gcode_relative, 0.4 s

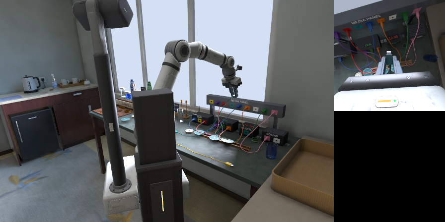R 318 -582 303, 14 -35 -93, -93 -38 0, 19. Base. Camera -815 88 615, 93 -19 -30, -22 -97 -6

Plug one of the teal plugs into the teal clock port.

G91 G1 X1.5 Y-9.0 Z-91.9 A0.3 B0.1 C7.6 S9.5
